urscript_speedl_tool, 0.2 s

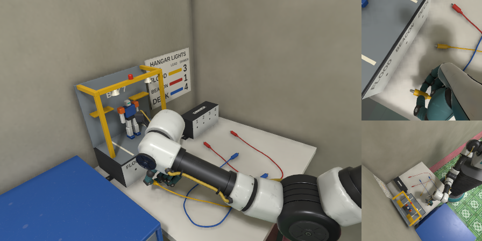R -113 463 465, -55 81 -20, 53 52 67, 1, tips 18 34 106, 19 56 108, 7 45 62, -10 43 56, -22 42 51. Base. Camera 497, -3 48 87, 100 7 0

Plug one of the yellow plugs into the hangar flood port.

speedl(in_tool([0.021, 0.001, 0.004, -0.06, 0.03, 0.08]), a=5)
rq_move(255)
set_thumb([0.000, 0.000, 0.000])
set_index([0.000, 0.000, 0.000])
set_middle([0.000, 0.000, 0.000])
set_ring([0.000, 0.000, 0.000])
set_little([0.000, 0.000, 0.000])
set_base([0.000, 0.000, 0.00])
